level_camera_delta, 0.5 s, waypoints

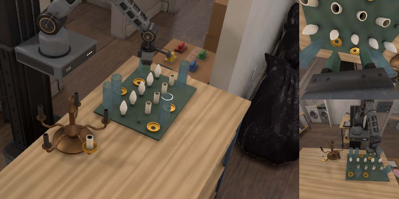R 81 1082 1531, 0 100 0, -7 0 -100, 53. Base. Camera 1259, 6 64 76, 100 -9 0

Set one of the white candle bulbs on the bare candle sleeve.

R525542554501484499500 B500500500
